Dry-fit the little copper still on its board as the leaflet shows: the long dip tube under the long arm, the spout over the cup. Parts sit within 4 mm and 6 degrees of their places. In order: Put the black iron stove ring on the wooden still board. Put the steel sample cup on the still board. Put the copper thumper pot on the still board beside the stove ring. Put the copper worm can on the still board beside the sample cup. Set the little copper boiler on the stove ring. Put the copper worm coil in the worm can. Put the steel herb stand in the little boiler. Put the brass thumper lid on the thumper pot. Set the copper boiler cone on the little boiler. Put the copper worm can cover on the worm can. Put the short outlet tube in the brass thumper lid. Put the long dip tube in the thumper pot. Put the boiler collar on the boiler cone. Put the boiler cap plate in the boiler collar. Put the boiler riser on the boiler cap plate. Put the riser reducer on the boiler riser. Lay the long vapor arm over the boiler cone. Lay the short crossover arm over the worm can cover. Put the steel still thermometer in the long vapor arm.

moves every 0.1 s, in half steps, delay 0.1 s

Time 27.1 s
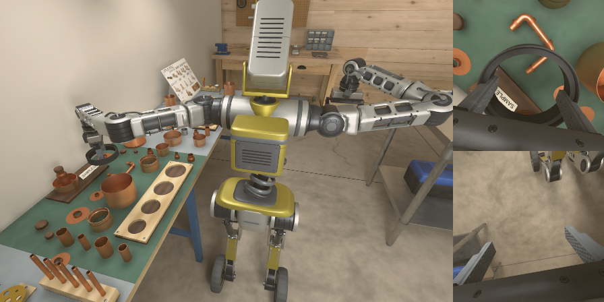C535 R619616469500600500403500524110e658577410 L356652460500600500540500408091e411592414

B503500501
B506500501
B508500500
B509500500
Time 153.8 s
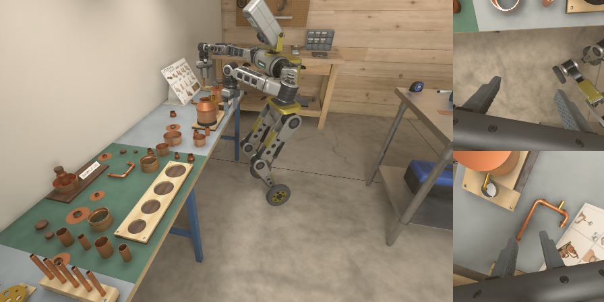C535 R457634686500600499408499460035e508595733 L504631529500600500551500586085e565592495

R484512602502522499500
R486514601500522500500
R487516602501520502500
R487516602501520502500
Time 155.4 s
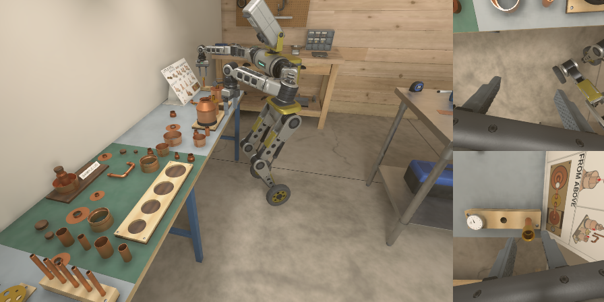C535 R447650755500600499400500502039e517596739 L504631529500600499551501586085e565592495

R500520500502502499500
R500538500
R500540500
R500530500
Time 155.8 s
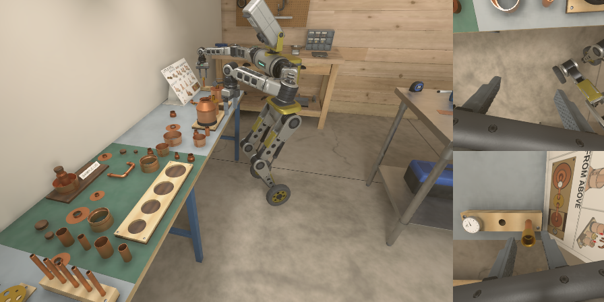C535 R447656755500600500400500503039e517597739 L504631529500600499551501586085e565592495

R499516498e500496500
hold
hold
hold
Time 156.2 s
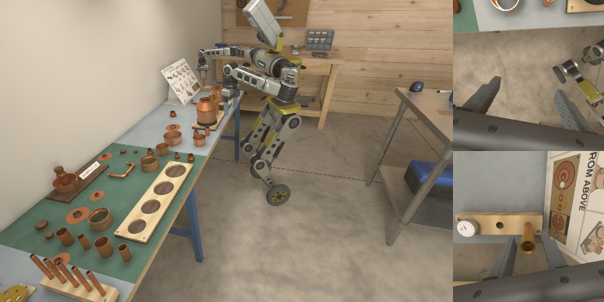C535 R446658755500600500400500503039e516597739 L504631529500600499551501586085e565592495

R500500500500500500469
hold
hold
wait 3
R500490500
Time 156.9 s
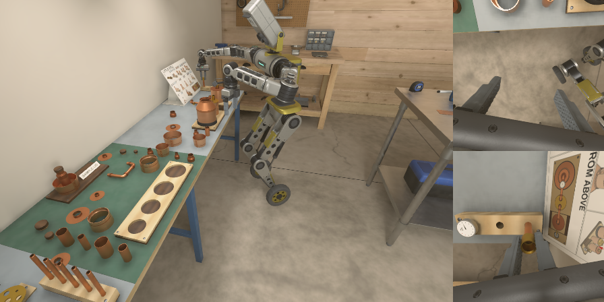C535 R446658755500600500400500503021e517597739 L504631529500600499551501586085e565592495

R500480500
R500474500
R501476502
R500476500
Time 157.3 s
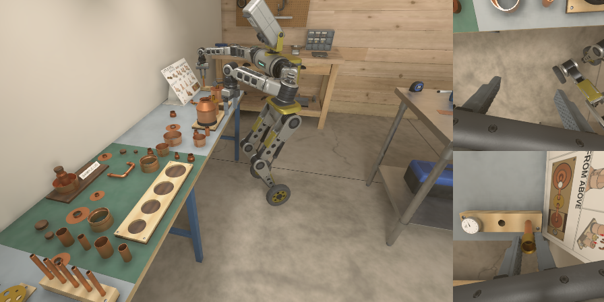C535 R446653755500600500400500502021e517596739 L504631529500600499551501586085e565592495

R500476500
R502478499
R502480496
R501482489
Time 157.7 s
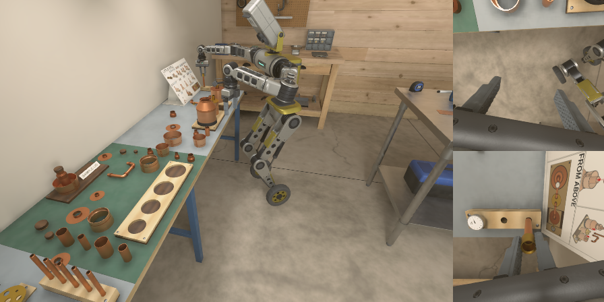C535 R447649755500600500400500502021e517595739 L504631529500600499551501586085e565592495

R502484480
R505482468
R510478451
R513474426
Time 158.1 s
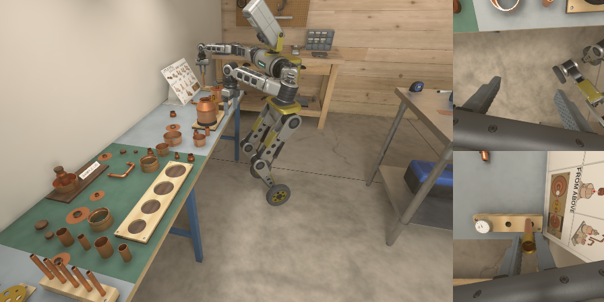C535 R447645749500600500400500503021e519594740 L504631529500600499551501586085e565592495

R515472406
R514472396
R514474396
R513474395
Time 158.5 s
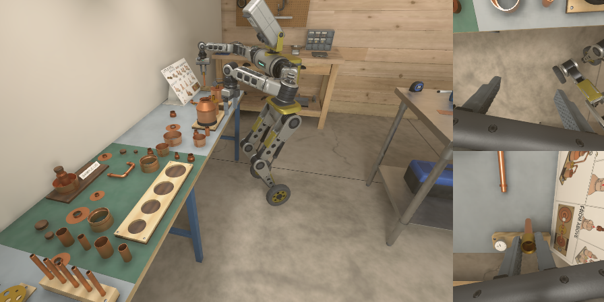C535 R451639729500600501400500502021e522593742 L504631529500600499551501586085e565592495

R512474393
R509474393
R508474394
R508476394e454498475
